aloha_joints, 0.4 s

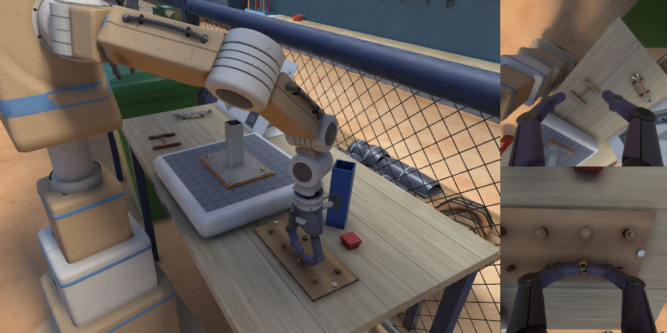R joints 81 66 -125 79 -47 4 -153, 311 -544 19, 0 0 -100, -20 -98 0, 7, tips 0 -13 130, 0 11 130. L joints 114 53 -104 134 -84 14 23, 293 310 252, 0 0 -100, 84 55 0, 57, tips 0 37 146, 0 -36 146. Torso joints 563. Base. Camera -156 -947 599, 54 68 -50, 78 -62 -1
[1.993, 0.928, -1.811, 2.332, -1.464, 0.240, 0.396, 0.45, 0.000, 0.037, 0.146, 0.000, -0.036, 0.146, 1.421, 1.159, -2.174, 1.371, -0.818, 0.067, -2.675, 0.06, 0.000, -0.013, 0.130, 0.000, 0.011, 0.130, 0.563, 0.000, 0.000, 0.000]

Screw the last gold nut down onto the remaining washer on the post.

[1.992, 0.928, -1.811, 2.329, -1.464, 0.239, 0.394, 0.45, 0.000, 0.037, 0.146, 0.000, -0.037, 0.146, 1.538, 1.129, -2.129, 1.522, -0.971, 0.004, -2.633, 0.00, 0.000, -0.009, 0.127, 0.000, 0.004, 0.127, 0.563, 0.000, 0.000, 0.000]
